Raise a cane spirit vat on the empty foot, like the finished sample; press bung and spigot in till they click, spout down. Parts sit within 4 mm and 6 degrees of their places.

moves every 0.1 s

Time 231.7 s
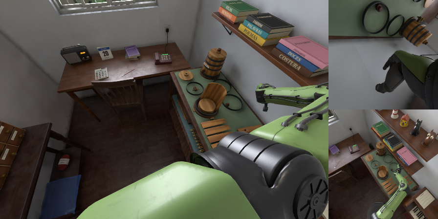C557 R668629365598508517481556580034t515513624i515581625m506543574r490540566e614557288

R500508499e500508500
R500515499e500515500
R500521501e502528493
R500526501e504541486
R500527500e503539488
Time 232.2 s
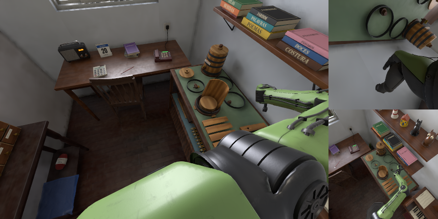C557 R668630365598509517481557580034t515513624i515581625m506543574r490540566e615560285

R500524500e501529496
R499522501e500523499
R499521501e500519501
R500521500e500519501
R500523500e500523499
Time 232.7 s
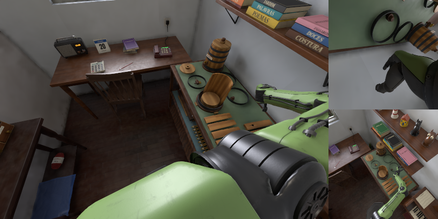C557 R668630365598508517481557580034t515513624i515581625m506543574r490540566e615561285

R500523499e500525498
R500522499e500521500
R499520500e499514504
R499516500e496500516
R500509500e496497513
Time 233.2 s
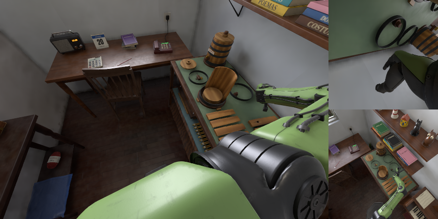C557 R667628366598508518481557580034t515513624i515581625m506543574r490540566e614557288

Re499501503
hold
hold
hold
hold
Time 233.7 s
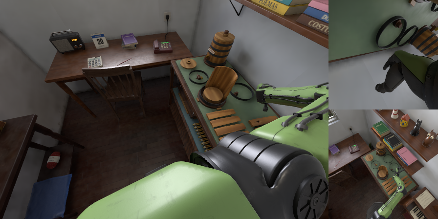C557 R668629365598508517481556580034t515513624i515581625m506543574r490540566e614557288

R499506499499499503500
R499512497498497506500
R501517496497496509500
R503521494497496512500
R507521491499499515500
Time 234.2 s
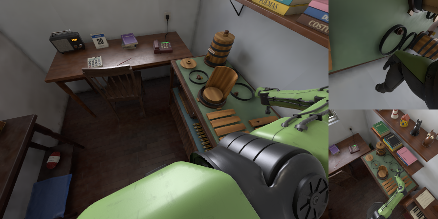C557 R668638363595524522468555577034t515513624i515581625m506543574r490540566e614558287

R510518489502502517500
R512515487503504518500
R513512485503504518500
R513509484503505517500
R513508483503506516500
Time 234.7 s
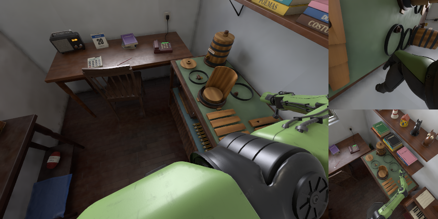C557 R675646356583553517459538583034t515513624i515581625m506543574r490540566e616561283

R514506481503507516500
R514505479502508517500
R514503477502507517500
R513502475503507516500
R511501472503508516500
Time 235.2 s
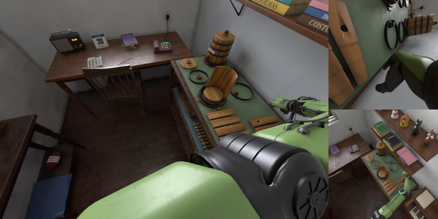C557 R682649343564576510461521590034t515513624i515581625m506543574r490540566e617565279

R510501470502508516500
R508501467502507516500
R506500464501507517500
R503500461501506517500
R499500459501506516500
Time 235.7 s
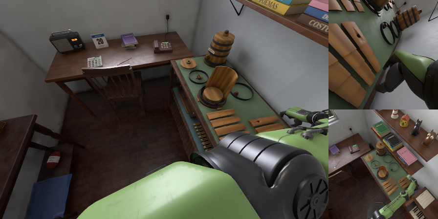C557 R684650323538592506469507595034t515513624i515581625m506543574r490540566e617571272

R496501460501505516500
R494500464501504514500
R494501472500504511500
R495500480500503508500
R496500489
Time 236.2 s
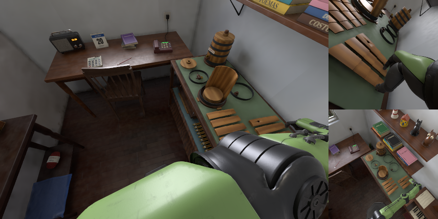C557 R681650307518598505475500597034t515513624i515581625m506543574r490540566e617576267

hold
R499499500
hold
hold
hold
hold
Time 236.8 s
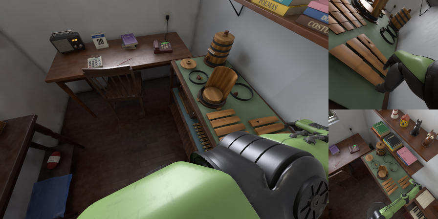C557 R680651307518598505475500597034t515513624i515581625m506543574r490540566e617577266

hold
R500500501
hold
R500500500
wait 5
R501504499499501499500t500501500i500499500
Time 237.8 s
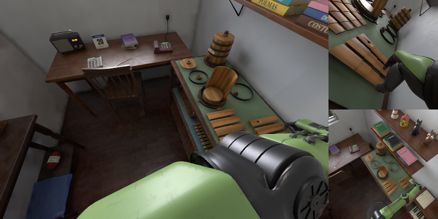C557 R680651307519598505475500597034t515513624i515581625m506543574r490540566e617577266

R501509499499501498500t500506500i501494500m500500499r500500499
R500513499500501497500t500503500i500497500m500501500r500500501
R500515500501500497500t500505500i500496500m500500499r500500501
R499514500501500497500t501511498i501490498m500500498r500500498
R499511500501500497500t500503500i500497500m500499500r500500499
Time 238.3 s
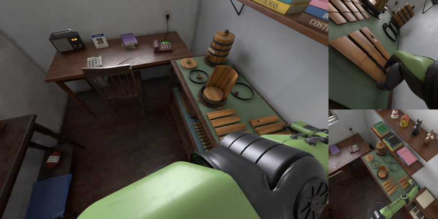C557 R681657307524597505476501597021t516522624i515572625m506544573r490540565e616578265

R499507500501500497500t500498500i500501500m500500501r500500501
R499506499i499505501r500500501
R499505500500500499500t500496500i500503500r500500501
Rt500499500
R500501500
Ri500502501
Rt500505500i500498501
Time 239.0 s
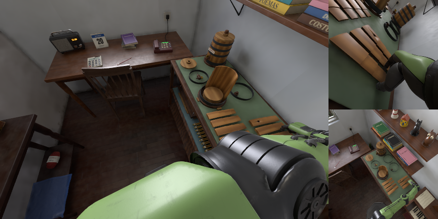C557 R681659307526596506476501597027t515517624i515575625m506544574r490540566e616580264

Ri500497500
Rt500505500i500495500
Rt500499500i500497500
Rt500503499i500495499m500500499r500500499
Rt500504499m500500497r500500497
Rt500505499
Rm500500497r500500497
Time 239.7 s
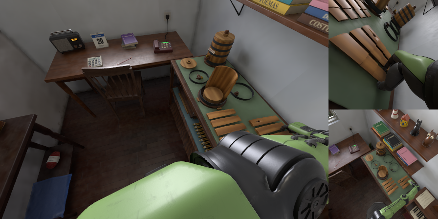C557 R681659307526596506476500597023t515521624i515573625m506544571r490540563e616580264

Rm500500497r500501498
Rr500501498
Rm500500498
hold
R500497499e500494499
R500490499e500488499
R500482500e500481500
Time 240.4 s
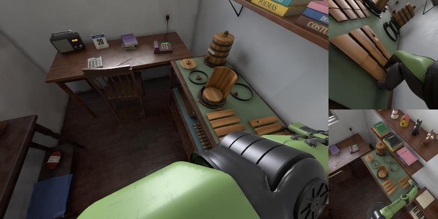C557 R681660307526596506476501597023t515521624i515573625m506544568r490541561e615580264

R499476500e500479501
R499471500e501476501
R499473500e501476501
R499476500e500478500
R499479499e500479500
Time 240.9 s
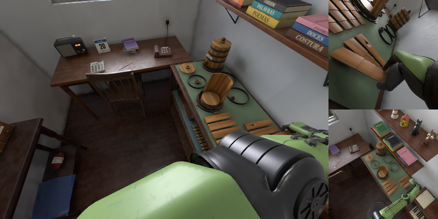C557 R681658307525597506476501597023t515521624i515573625m506544568r490541561e616579264

R499477499e500478500
R498477500e500478500
R499477500e500478500
R499478499e500479500
R499482499e500480499
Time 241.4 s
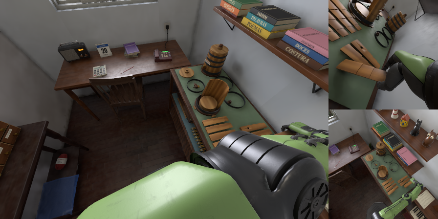C557 R681659307526597506476501597022t515521624i515573625m506544568r490541561e616580264

R499489500e500486499
R499496500e500494500
hold
hold
hold
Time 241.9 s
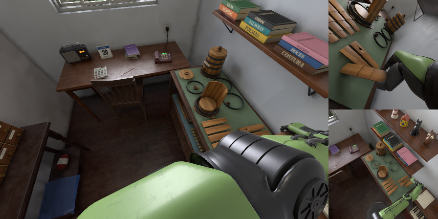C557 R681660307526596505476501597022t515521624i515573625m506544568r490541561e616580264

hold
Rt500506500i501494500
Rt501511498i502489498m500500499r500500499
Rt501517497i502483497m500501498r500501497
Ri502483496m500500497
Rt501518496i502483496m500500497r500501497
Rm500500497r500501498
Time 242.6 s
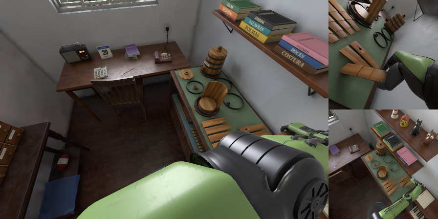C557 R681660307526596505476501597021t515522624i515571625m506544565r490542558e616580264

R499499500r500501498
R500494500m500501498e500494500
R500486500e500486500
R499479500e500480500
R499475500e500477501
